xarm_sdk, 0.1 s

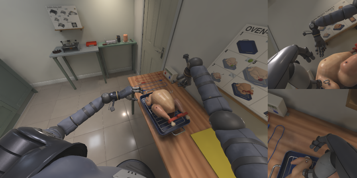R 724 -98 1067, 1 53 -85, 48 -75 -46, 58, tips 15 11 124, 24 84 125, 6 83 125, -10 40 66, -21 39 60. L 516 137 1049, 42 -71 -56, -40 42 -82, 57, tips 14 -11 124, 24 -83 125, 7 -84 126, -10 -40 66, -21 -39 59. Base. Camera 126 29 1534, 65 25 -72, 35 -94 0
right.set_servo_cartesian([723.9, -98.3, 1067.2, -151.6, -15.0, 24.7])
right.set_gripper_position(511)
right.move_thumb(14.9, 10.6, 124.3)
right.move_index(23.8, 83.5, 125.1)
right.move_middle(6.2, 83.0, 125.1)
right.move_ring(-9.8, 39.9, 66.1)
right.move_little(-21.1, 38.7, 60.1)
left.set_servo_cartesian([516.1, 136.7, 1049.2, -124.6, -6.1, -145.2])
left.set_gripper_position(506)
left.move_thumb(14.5, -11.2, 124.4)
left.move_index(23.8, -83.0, 125.4)
left.move_middle(6.5, -83.6, 125.6)
left.move_ring(-9.7, -40.3, 65.9)
left.move_little(-21.1, -39.5, 59.1)
base.move(0.0, 0.0, 0.0)

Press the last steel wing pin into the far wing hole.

right.set_servo_cartesian([698.8, -68.2, 1095.0, -151.5, -14.9, 24.8])
right.set_gripper_position(532)
right.move_thumb(15.0, 9.8, 124.2)
right.move_index(23.9, 84.6, 125.0)
right.move_middle(6.3, 84.7, 125.2)
right.move_ring(-9.8, 39.8, 66.0)
right.move_little(-20.8, 39.1, 59.5)
left.set_servo_cartesian([505.4, 148.7, 1067.0, -124.5, -6.1, -145.3])
left.set_gripper_position(529)
left.move_thumb(14.6, -9.5, 124.3)
left.move_index(23.9, -84.2, 125.3)
left.move_middle(6.5, -84.6, 125.6)
left.move_ring(-9.7, -40.3, 66.0)
left.move_little(-20.9, -39.5, 59.2)
